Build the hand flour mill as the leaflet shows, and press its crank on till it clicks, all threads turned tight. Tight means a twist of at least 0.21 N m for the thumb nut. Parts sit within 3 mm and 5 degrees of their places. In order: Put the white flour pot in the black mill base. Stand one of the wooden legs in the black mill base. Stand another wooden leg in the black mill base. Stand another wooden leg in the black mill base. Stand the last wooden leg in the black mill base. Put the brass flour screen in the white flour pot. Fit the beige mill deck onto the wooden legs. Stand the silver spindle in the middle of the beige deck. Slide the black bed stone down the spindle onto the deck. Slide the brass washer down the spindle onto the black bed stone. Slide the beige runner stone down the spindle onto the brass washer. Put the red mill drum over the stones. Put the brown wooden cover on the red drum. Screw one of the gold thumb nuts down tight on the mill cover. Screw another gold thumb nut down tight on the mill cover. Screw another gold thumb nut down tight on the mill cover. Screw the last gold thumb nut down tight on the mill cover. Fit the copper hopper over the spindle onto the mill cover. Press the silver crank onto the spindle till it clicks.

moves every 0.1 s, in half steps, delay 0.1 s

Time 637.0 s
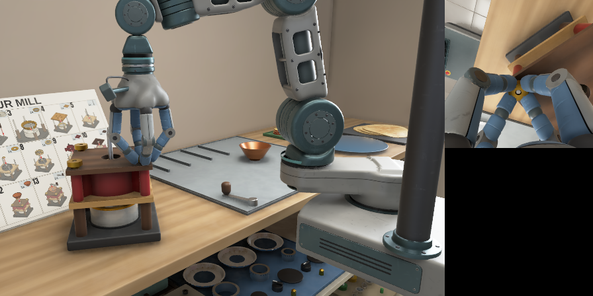C515 R457556442500600500471500596014t500483656i516500657m500516656r483500656e527478454

R500500500500566500500
R500500500500524500500
hold
hold
R500500500500528500500t500512494i480500489m500481489r519500490
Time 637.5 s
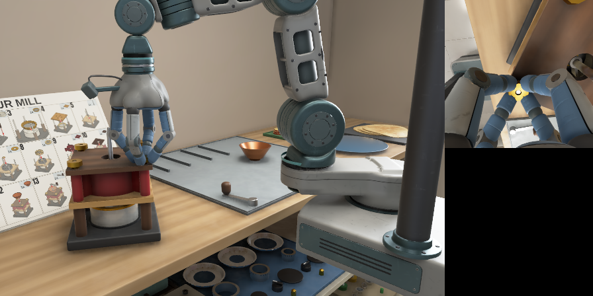C515 R457556442500600500511500599014t500483656i516500657m500516656r483500656e528478452

R500500500500560500500t500517490i472500482m500472482r527500483
R500500500500572500500t500518490i471500481m500471481r528500482
R500500500500572500500
R500500500500574500500t500518490
R500500500500574500500e500500494
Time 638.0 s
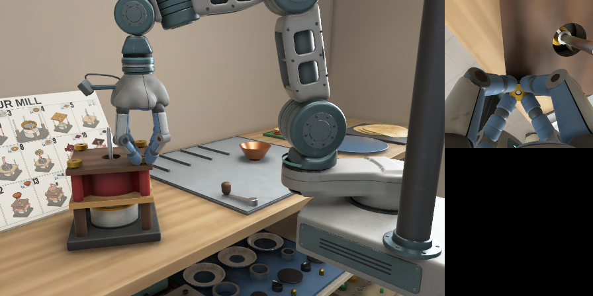C515 R457556442500600500561500579013t500484656i515500656m500516656r483500656e528478450

R500500500500574500500
R500500500500568500500
R500500498500544500500
hold
hold
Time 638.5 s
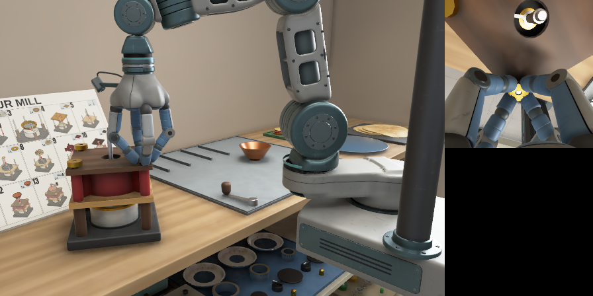C515 R457556442500600500593500537013t500484655i515500656m500516656r483500656e528478447

hold
Rt500509496i484500492m500484492r515500492
Rt500499500i501500500m500501500r499500500
Rt500496500i505500500m500504500r496500500
Rt500495500i506500500m500506500r495500500
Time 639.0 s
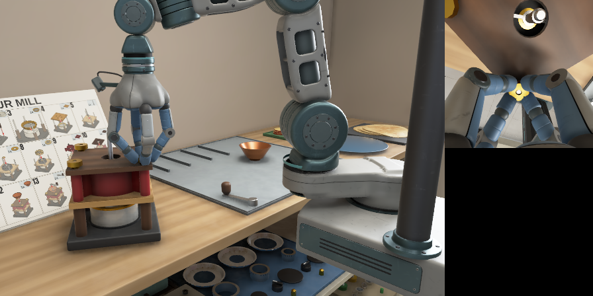C515 R457555442500600500593500537016t500483656i517500657m500518657r482500656e528478447

Rt500493501i508500500m500507500r493500501
Rt500494501i507500500m500506500
Rt500496501r496500501
Rt500498501i504500501
R500500502500478500500i502500501m500501501
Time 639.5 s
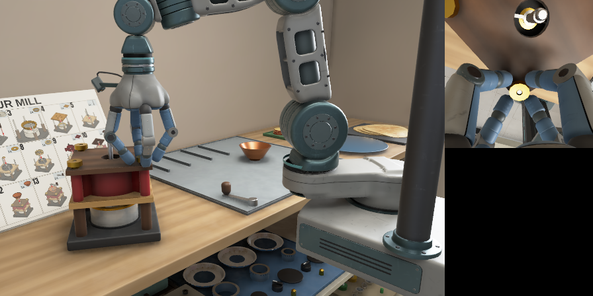C515 R457556442500600500593500537032t500475657i525500657m500526657r475500657e528478447

R500500502500438500500
R500500500500408500500t500499500r499500500
R500502500500398500500
R500502500500396500500
R500502500500396500500
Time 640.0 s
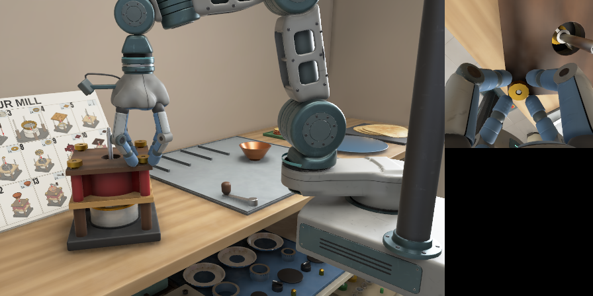C515 R458555442500600500549500587035t500474657i527500657m500527658r474500657e528478450

R498502500500398500500
R500502500500398500500
R500502500498398498500
R500502500498396498500
R500502500500396500500
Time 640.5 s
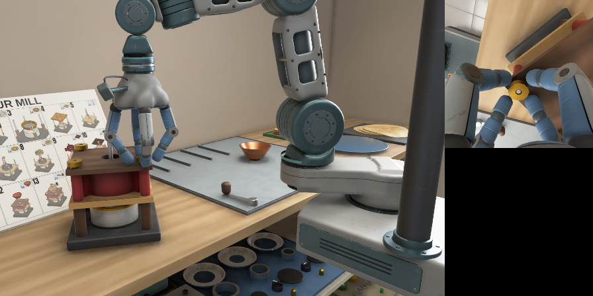C515 R457555442500600500457500590034t500473657i527500657m500526658r474500657e527478454

R500502500500398500500
R500502500500420500500t500504500i495500500m500495500r505500500
R500502500500460498500
R502502500500490498500t500504500i495500500m500495500
Rt500505500i495500500m500495500r505500500
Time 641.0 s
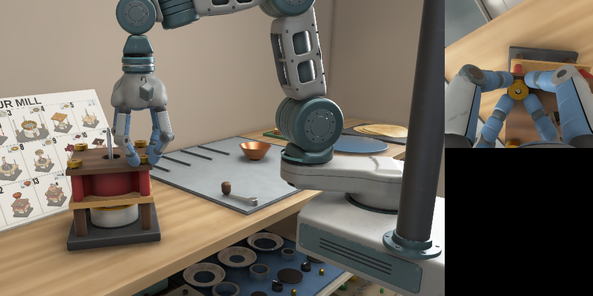C515 R457555442500600500411500545027t500477657i523500657m500522658r477500657e527478457

Ri495500500m500495500r505500500
R500502500t500505500i495500500m500495500r505500500
Rt500505500i495500500m500494500r505500500
Rt500505500i494500500m500497500r503500500
R500502500t500504498i494500497m500494497r506500497
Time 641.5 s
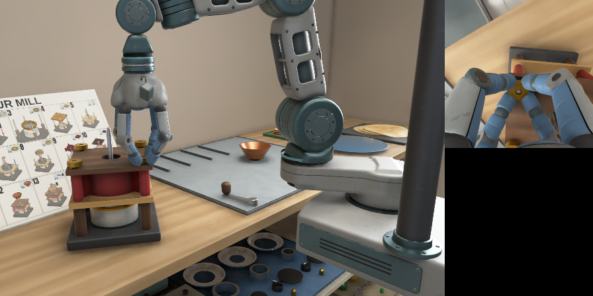C515 R457555442500600500411500546017t500482658i518500658m500518658r482500658e527478457

Rt500512493i481500490m500480489r519500490
Rt500520489i471500482m500470482r530500482
Rt500516492i476500486m500474486r525500486
R500502500500516500500m500475486
R500502500500542500500
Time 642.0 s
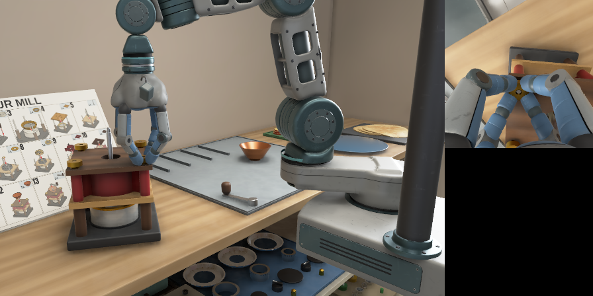C515 R457555442500600500412500547013t500484657i516500657m500516658r484500657e527478457

R500502500500562500500
R500502500500570500500t500518491i473500484m500472483r527500484
R500502500500570500500t500520489i470500481m500469480r530500481
R500502500500570500500t500522487i468500478m500466477r533500478
R500502500500572500500
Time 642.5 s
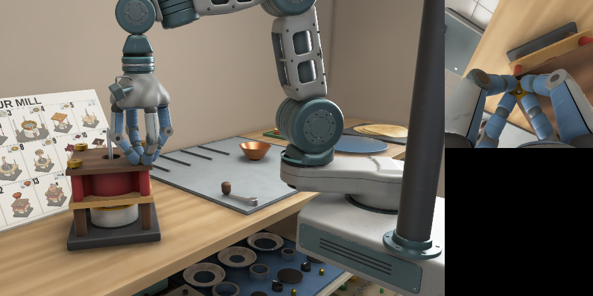C515 R457555442500600500450500587014t500484657i516500657m500516658r484500657e527478455

R500502500500572500500
R500502500500558500500i467500478
Rt500520489i470500480r537500476
hold
Rt500519489i472500481m499463476r539500475
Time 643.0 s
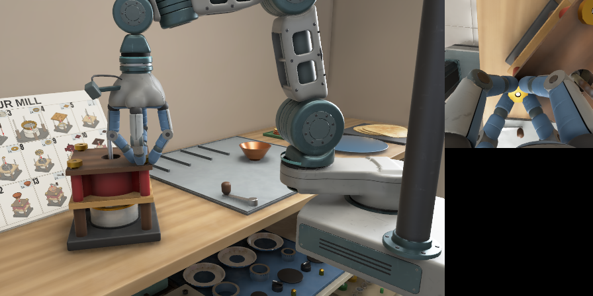C515 R456555441500600500491500600015t500485657i514500657m500519659r478500660e527478453

hold
R502500502500500500500i472501481m499463476r540501474
Ri471501480m498462475r540501473
R502500502i472501481m498462475r541501473
Ri472501481m498462475r541501473
R502500502500500500500t499519489i472502481m497462475r542501473
Rt499519489i471502481m497461474r542502472
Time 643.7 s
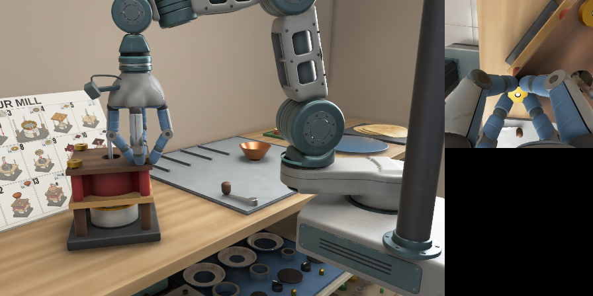C515 R456555441500600501489499599017t500485657i514500657m500520660r476500660e527478452

R502500502t499519489i471502481m497461474r543502472
Rt499519489i471502481m496461474r543502472
R500500500500500500500t499519489i471502481m496461474r543502472
Rt499519490i472503482m496461474r543502472
Rt499518490i472503482m496460474r543503472
Rt499518490i473503482m495460474r543503471
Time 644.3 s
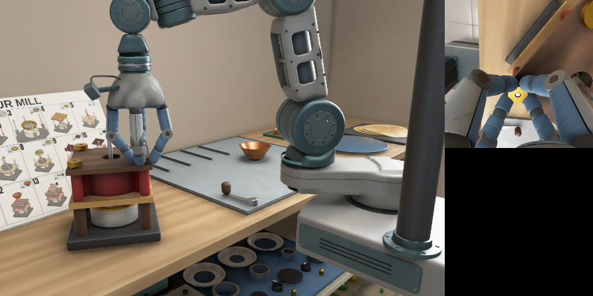C515 R456555441500600501487499599018t500485657i515500657m500521660r476500660e526478452

Rt499515492i478503486m497467480r536502478
Rt500506497i491501496m498486494r515501494
Rt500499500i501500500m500501500r499500500
R502500502t500497500i503500500m500502500r497500500
Rt500495500i505500500m500504500r496500500
Rt500488500i514500500m500509498r492500498
Rt500488500i513500499m500508497r495500497
Rt500493500i508500499m500505497r500500497
Ri502500500m500500499
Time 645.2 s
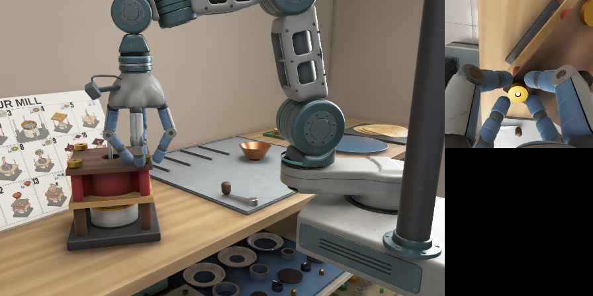C515 R456555441500600501488499599038t500473657i526500658m500530659r468500659e526478452

Rm500498500r503500499
hold
Rm500498500
Rr501500500
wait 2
R504478504498508500500
R507454509498510500500
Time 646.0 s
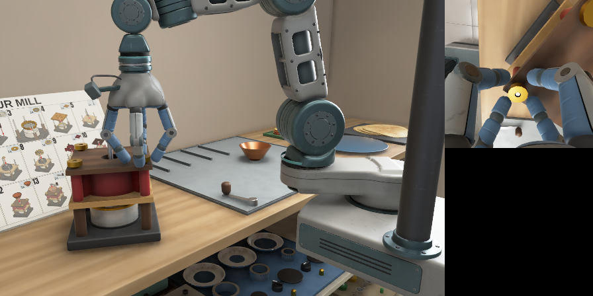C515 R456555441500600501489499599039t500471657i528500658m500529657r471500657e526478452

R513430517
R516420529t500494500i507500500m500506500r494500500
R528442556t500482500i519500500m500518500r482500500
R540476581t500471500i529500500m500529500r471500500
R547506596t500465500i536500500m500536500r464500500
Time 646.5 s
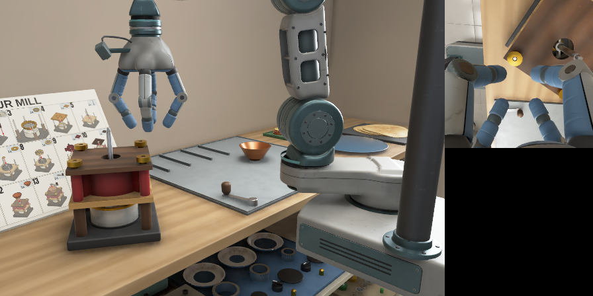C515 R462539450500600500493500600060t500460657i539500658m500538658r462500658e532477455

R547522596
R548528594i516500499
R548528594
R548528594
R546528593
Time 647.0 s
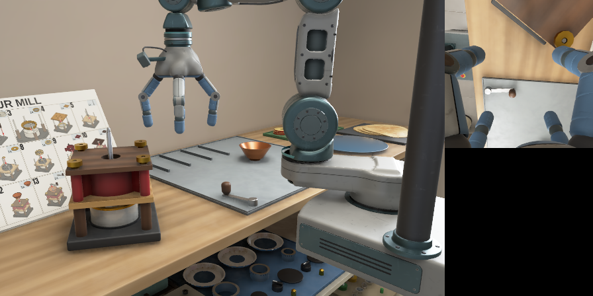C515 R474545476500600500493500600121t500430657i570500658m500569658r431500658e545476464

R545528595
R548526594
R548526594
R548528594
R548528594
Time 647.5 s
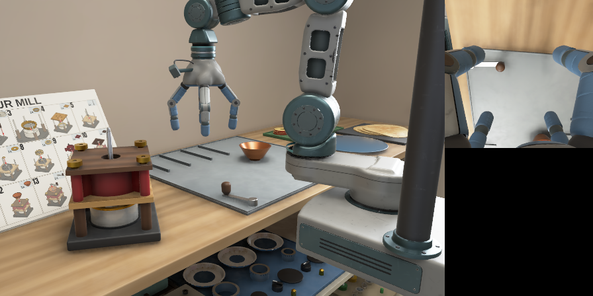C515 R487552501500600500493500600121t500430657i570500657m500570658r430500658e551477471

R548528594
R548528594
R548528594
R546528593
R546528593
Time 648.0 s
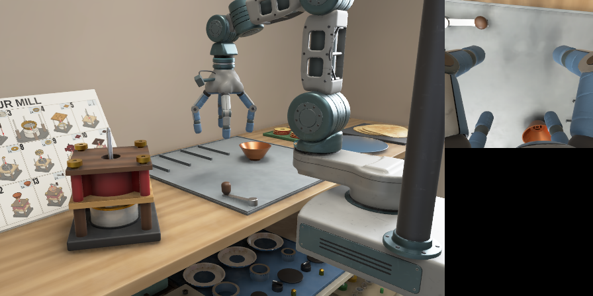C515 R499560527500600500493500600121t500430657i570500657m500570658r430500658e553476481

R548528594
R548526594
R548526594
R546528593
R545528595
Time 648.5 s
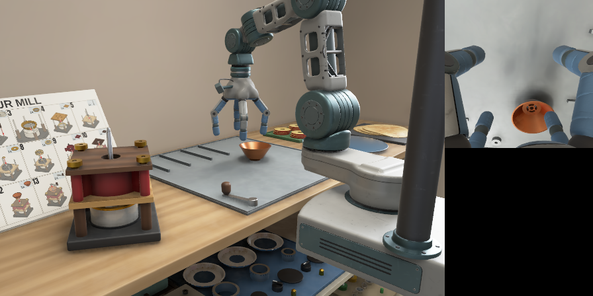C515 R512567552500600500493500600121t500430657i570500657m500570658r430500658e552477495

R546528593
R544526587
R541522577
R530518560
R521514544
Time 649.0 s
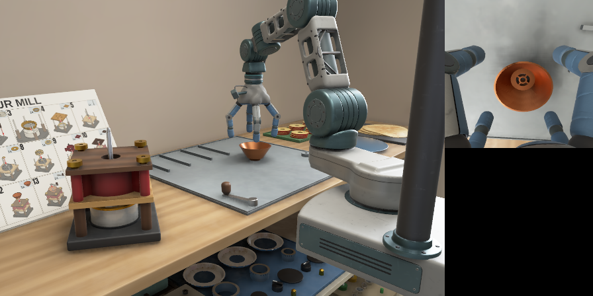C515 R523574575500600499493501600121t500430657i570500657m500570658r430500658e552482513

R510506523
hold
hold
hold
R498522500
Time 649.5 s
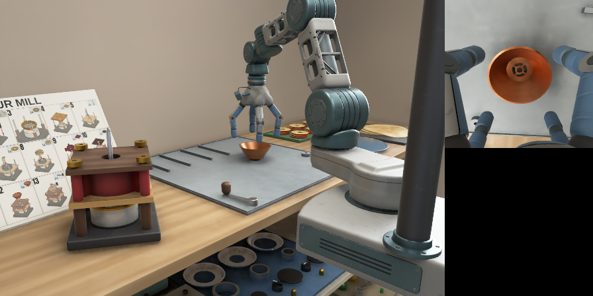C515 R525575579500600500493500600121t500430657i570500657m500570658r430500658e552484518

R498542502
R498548502
R500540500
R502524498
hold
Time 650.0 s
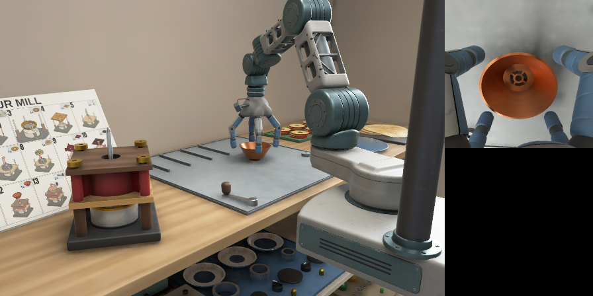C515 R525585580500600500493500600121t500430657i570500657m500570658r430500658e551486521

R500500500
Rt500505500i495500500m500496500r505500500
hold
Rt500505500i495500500m500496500
Rt500505500i495500500m500496500r505500500
Rt500505500i495500500m500495500r505500500
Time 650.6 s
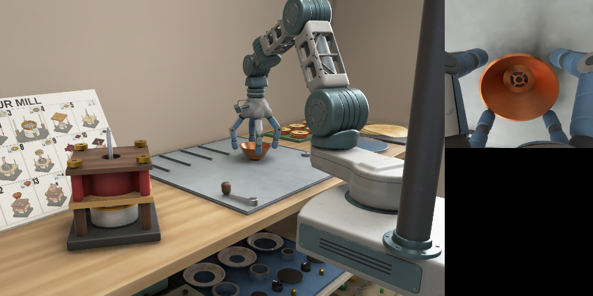C515 R525585580500600500493500600113t500435657i566500657m500566658r434500658e551486521

Rt500505500i495500500r505500500
Rt500505500i495500500m500495500r505500500
Rt500505500i495500500m500495500r505500500
Rt500501500i499500500m500499500r501500500
Rt500503500i495500500m500495500r505500500
Rt500507499i489500499m500489499r511500499
Rt500508499i488500499m500488499r513500499
Rr512500499
Rt500507500
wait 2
R498476498
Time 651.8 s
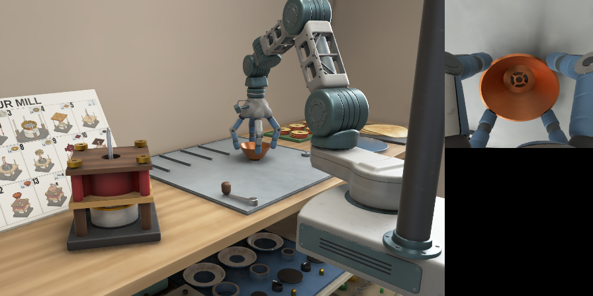C515 R525586580500600500493500600101t500441657i559500657m500561657r440500657e551486521

R495452492
R478442468
R460446441
R445454424
R442460418
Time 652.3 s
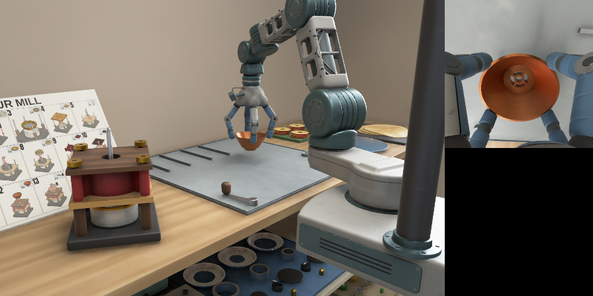C515 R519574571500600501493499600101t500441657i559500657m500561657r440500657e551482513

R442462416
R442462416e498488448
R442462416e497490452
R444462418
R442462418
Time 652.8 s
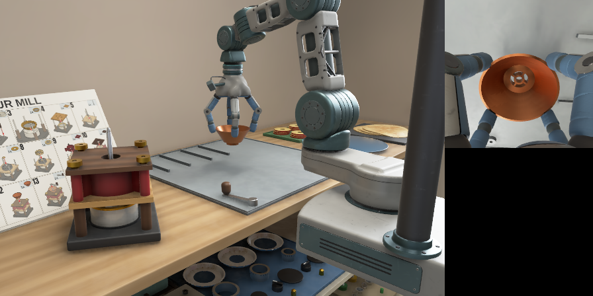C515 R502563546500600501493499600101t500441657i559500657m500561657r440500657e549477494

R442462416
R442462416
R442462418
R442462418
R442464418
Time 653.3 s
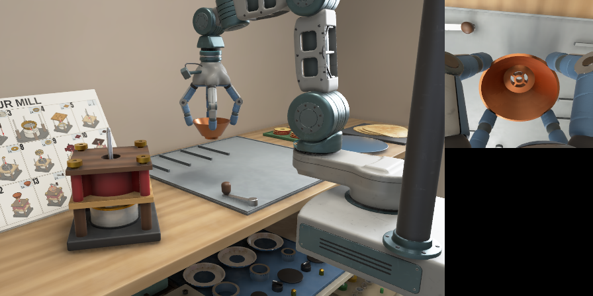C515 R488553526500600501493499600101t500441657i559500657m500561657r440500657e546477485

R442464418
R442462418
R442462416
R442462416
R442464418
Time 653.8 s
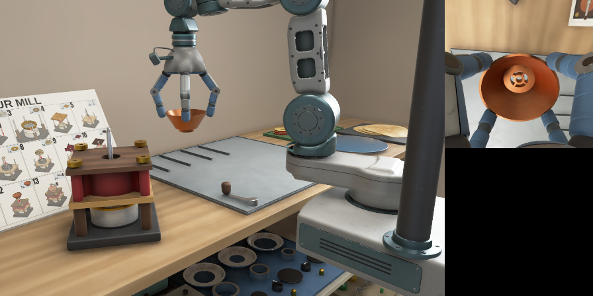C515 R472544503500600500493500600101t500441657i559500657m500561657r440500657e540477477

R442462418
R444462418
R444462418
R442462418
R442462416
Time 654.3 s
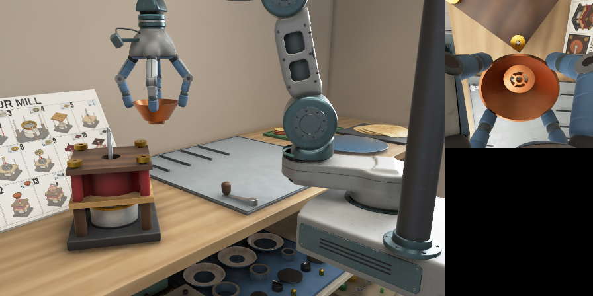C515 R457534481500600500493500600101t500441657i559500657m500561657r440500657e528478469

R442462418
R442464418
R446468420
R451476428
R465498451
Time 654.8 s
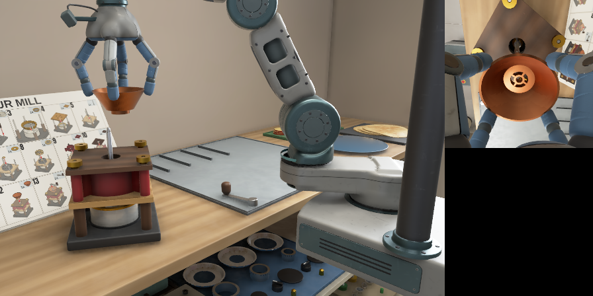C515 R442524459501600500493500600101t500441657i559500657m500561657r440500657e510484460

R482518477
R494516494
hold
R500500500
hold
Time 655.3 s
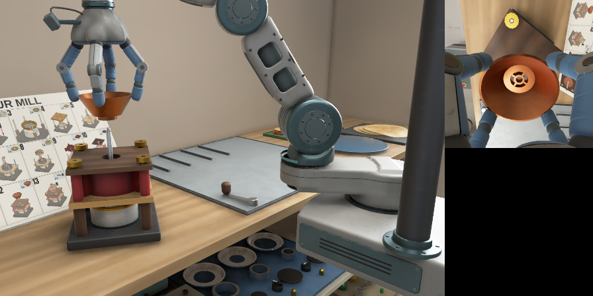C515 R438527453500600500493500600101t500441657i559500657m500561657r440500657e505487456

hold
hold
R502502500
R502506502
R502508502
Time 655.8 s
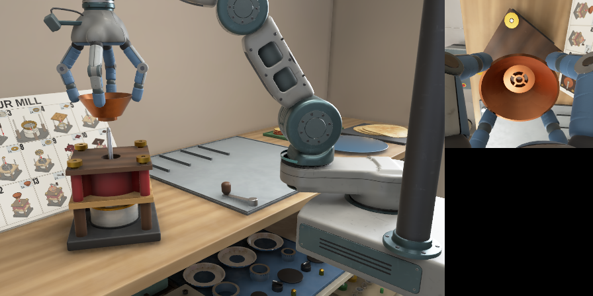C515 R438527454500600500493500600101t500441657i559500657m500561657r440500657e505487456

R500510502
R500510500
R500510500
R502510500
R502510500
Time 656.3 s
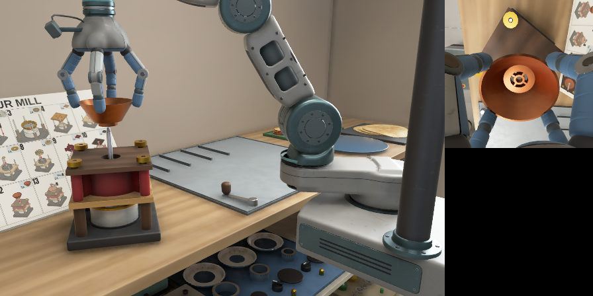C515 R438530454500600500493500600101t500441657i559500657m500561657r440500657e507486456

R500510500
R500510500
R500510500
R500510500
R502510500
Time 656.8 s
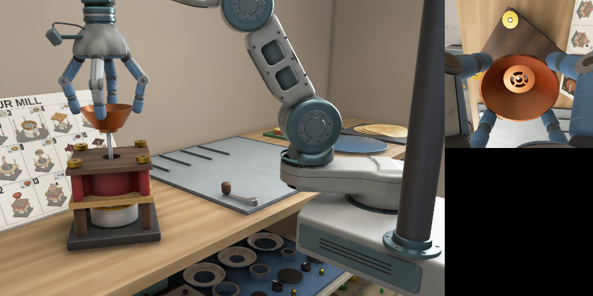C515 R438533454500600500493500600101t500441657i559500657m500561657r440500657e508485457

R502510500
R500498500
hold
Rm499489499r512500499
hold
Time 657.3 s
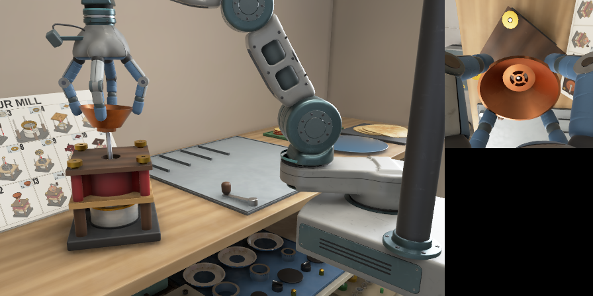C515 R438534454500600500493500600098t500444657i557500657m500560657r440500657e508485457

hold
Rm499489499
R500498500m499489499
R500498500502500498500m499489499
R500498500504500496500m498489499
R500498498504500496500m498489499
R500498498504500498500m498489499
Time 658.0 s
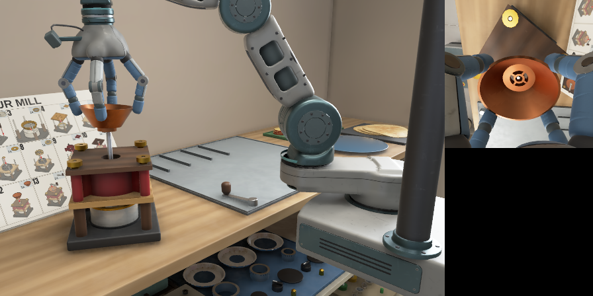C515 R438534454502600502493498600098t500444657i557500657m500560657r440500657e507486457

R500496500504500496500m498489499r512501499
R500496500504500496500m498489499r512501499
R498498498504500496500m498489499r512501499
R500498498504500496500i492501499m498489499r512501499
R500498500504500496500i492501499m498489499r512501499
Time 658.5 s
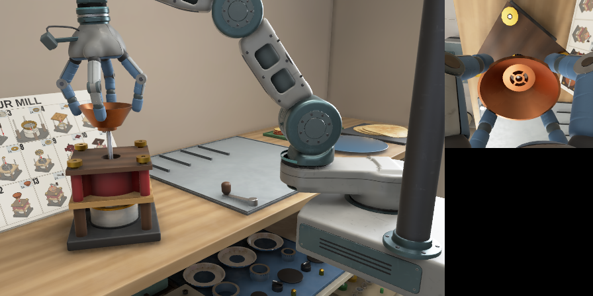C515 R438533453505600507493494600098t500444657i557500657m500560657r440500657e502489456

Ri492501499m498489499r512501499
Ri492501499m498489499r512501499
R502500498i492501500m498489499r512501499
R502506498i493501500m498489499r512501499
R500510500i493501500m497489499r512501499
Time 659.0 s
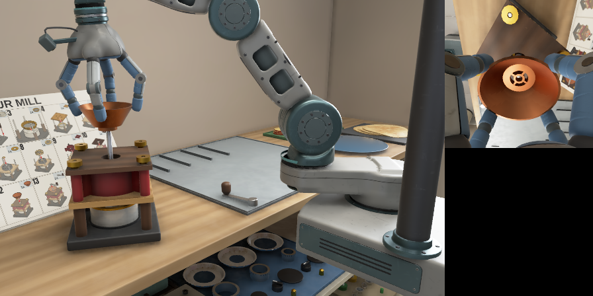C515 R438533453506599508492493599098t500444657i557500657m500560657r440500657e502489455

R500508502i492501499m497489499r513501499
R500508500i492501499m497488499r513501499
R500498500i492501499m497488499r512501499
R500496500i493501500m497489499r513501499
Ri494501500m497489499r511501499
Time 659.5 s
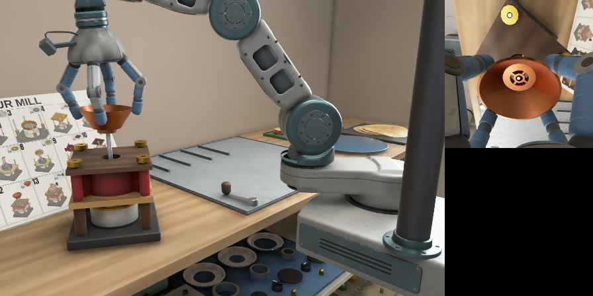C515 R438535453506599508492493599096t500444657i556500657m500560657r441500657e502489456

Ri494502500m497489499r511502499
Ri494502500m497489499r512502499
Ri494502500m497489499r512502499
Ri494502500m497488500r512502499
R500498500502500498500i494502499m497488499r512502499
R500498500504500496500i494502499m497489499r512502499
R502496500504500496500i495502499m497489499r512502499
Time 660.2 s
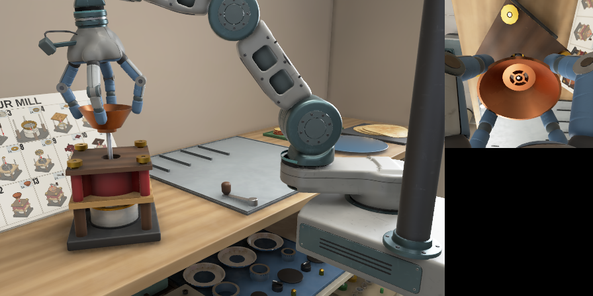C515 R438534453507599509492492599096t500444657i556500657m500559657r441500657e501490456

R502496500504502496500i495502500m497489499r511502499
Rt500503499i495502500m497489499r512502499
Ri495502500m497489499r512502499
R502502500i495502500m497489499r512502499
R502506500i495502500m496489499r512502499
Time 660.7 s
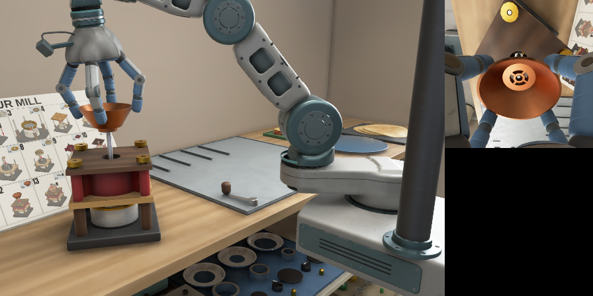C515 R438534453509599511493489599096t500444657i556500657m500559657r441500657e499491455

R500510500i495502500m496488499r512502499
R500512500i495502500m496488499r512502499
R500510500i495502500m496488499r513502499
R500498500i496502500m496491499r511502499
Ri496502500m497491500r510502499
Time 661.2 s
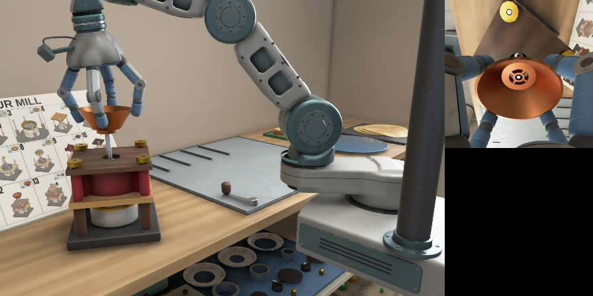C515 R438536454509599511493489599093t500445656i556500657m500557657r444500657e500491455

Ri496502499m497491499r510502499
Ri495502499m497491499r510502499
Ri495502499m497492499r510502499
Ri496502500m497492499r510502499
Ri496502500m497492499r509502499
R500498502i496502500m497492499r510502499
R500496504504500498500i495502500m497492499r510502499
